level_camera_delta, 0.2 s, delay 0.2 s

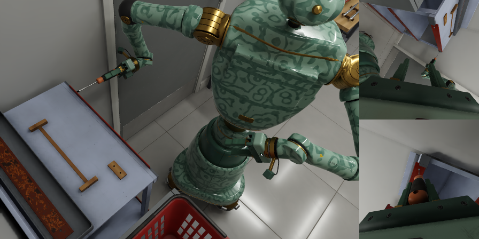R -185 928 841, -74 0 -67, -37 84 40, 32. L 294 802 466, -74 60 29, -59 -79 12, 50. Base. Camera 1838, 12 81 57, 99 -14 0

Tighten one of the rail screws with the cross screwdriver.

R503499502572500567490 L500500500 B500500500
